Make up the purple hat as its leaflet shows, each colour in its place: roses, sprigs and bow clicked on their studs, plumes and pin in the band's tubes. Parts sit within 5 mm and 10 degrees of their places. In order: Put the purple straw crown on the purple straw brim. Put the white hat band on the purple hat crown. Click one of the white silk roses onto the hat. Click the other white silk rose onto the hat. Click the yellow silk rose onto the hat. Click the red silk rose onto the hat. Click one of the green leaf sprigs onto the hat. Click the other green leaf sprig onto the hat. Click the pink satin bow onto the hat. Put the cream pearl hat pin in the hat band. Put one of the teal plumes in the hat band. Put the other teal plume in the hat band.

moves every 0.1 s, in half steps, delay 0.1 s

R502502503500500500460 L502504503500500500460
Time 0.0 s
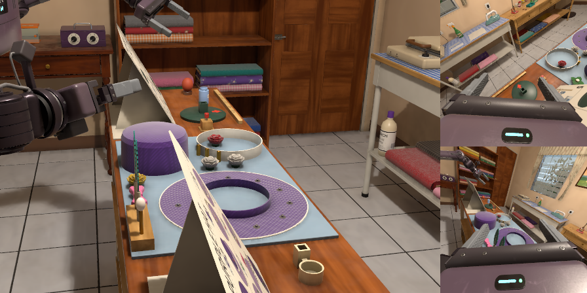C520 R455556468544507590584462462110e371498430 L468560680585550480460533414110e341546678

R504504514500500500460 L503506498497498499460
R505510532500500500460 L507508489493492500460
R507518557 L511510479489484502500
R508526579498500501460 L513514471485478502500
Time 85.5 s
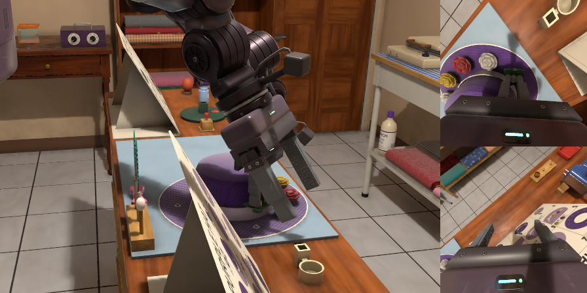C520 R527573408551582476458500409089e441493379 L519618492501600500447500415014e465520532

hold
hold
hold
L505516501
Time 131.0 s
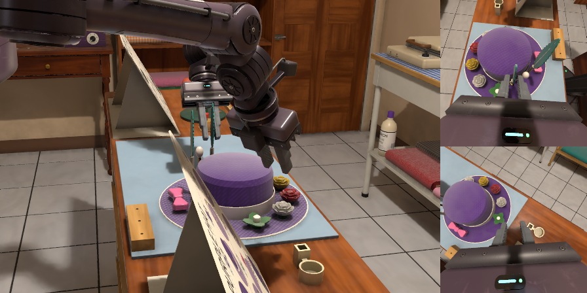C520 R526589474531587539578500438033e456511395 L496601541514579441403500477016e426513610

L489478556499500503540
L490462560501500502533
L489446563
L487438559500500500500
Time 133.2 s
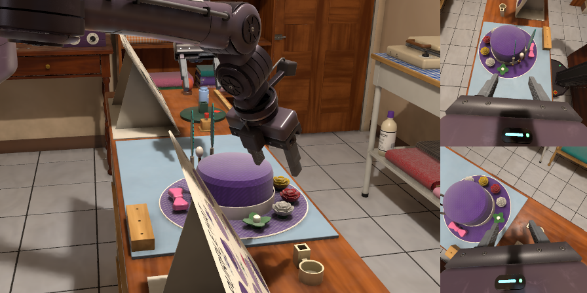C520 R526589473531587539578500438066e456511394 L490579565514579440403500477066e408510616

hold
hold
hold
hold
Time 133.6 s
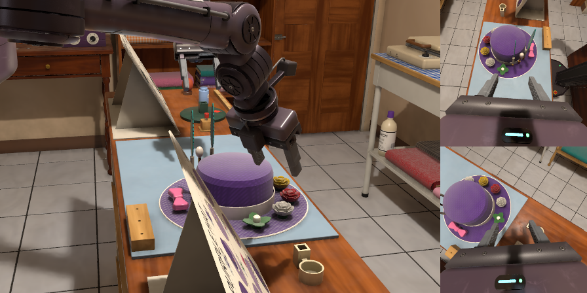C520 R526589473531587539578500438066e456511394 L490579565514579440403500477066e408510616

done
